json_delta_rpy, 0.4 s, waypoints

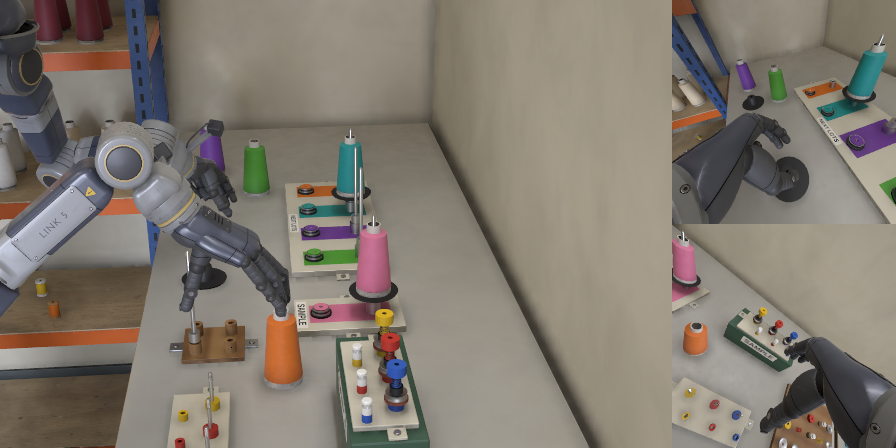R 478 -406 1087, 0 0 -100, 100 -1 0, 96, tips 15 -12 123, 21 106 124, 4 106 125, -13 107 122, -28 104 102. L 446 284 926, 49 0 -87, -1 -100 -1, 41, tips 15 -19 124, 24 -75 126, 7 -74 125, -10 -40 66, -21 -39 60. Base. Camera 530 -1515 1693, 6 91 -41, 100 -8 -1

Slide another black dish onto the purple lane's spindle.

{"right": {"position": {"x": 0.0, "y": 0.2, "z": -0.2}, "thumb": {"thumb_x": -0.1, "thumb_y": 0.0, "thumb_z": 0.0}}, "left": {"position": {"x": -6.6, "y": -10.0, "z": -2.0}, "rotation": {"roll": -0.1, "pitch": -1.0, "yaw": 0.5}, "thumb": {"thumb_x": 0.1, "thumb_y": 0.1, "thumb_z": 0.0}, "index": {"index_x": 0.0, "index_y": -0.1, "index_z": 0.0}, "middle": {"middle_x": 0.0, "middle_y": -0.1, "middle_z": 0.0}, "ring": {"ring_x": 0.0, "ring_y": 0.0, "ring_z": 0.2}, "little": {"little_x": -0.4, "little_y": 0.0, "little_z": -0.7}}, "base": {"forward": -0.1, "left": 0.0, "turn_left": 0.0}}
